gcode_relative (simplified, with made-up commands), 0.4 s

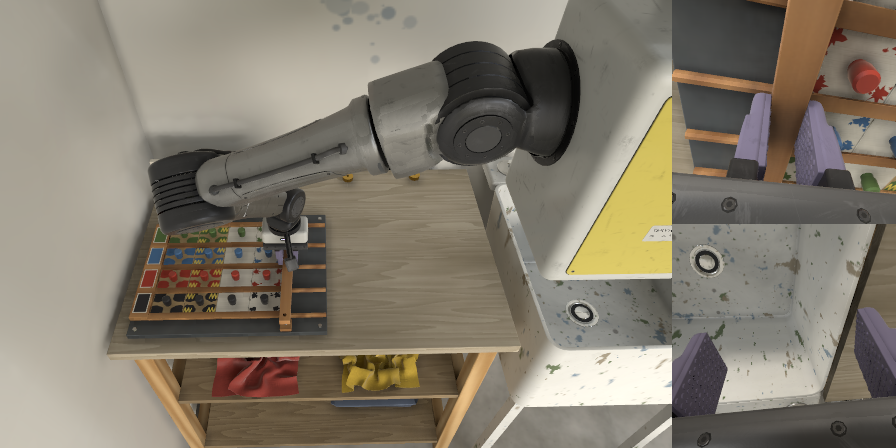R 221 -185 1028, -2 13 -99, -24 96 13, 94. L 284 483 881, 0 0 -100, 0 100 0, 21. Base. Camera -408 394 1743, 67 -2 -74, -2 -100 0

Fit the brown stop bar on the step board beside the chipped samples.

T2 G91 G1 X-0.1 Y-0.9 Z-10.0 A0.0 B0.0 C0.0 S10.3
